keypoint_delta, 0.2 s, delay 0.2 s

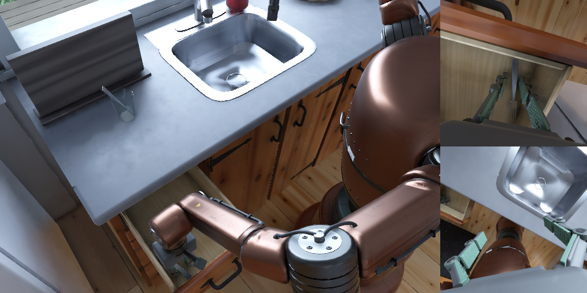R 139 471 850, 0 100 0, 11 0 99, 138. L -112 964 321, 0 100 0, -79 0 -62, 32. Camera 1693, 0 79 62, 100 0 0

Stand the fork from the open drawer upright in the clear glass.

R500500501 L499507500500499500500500500
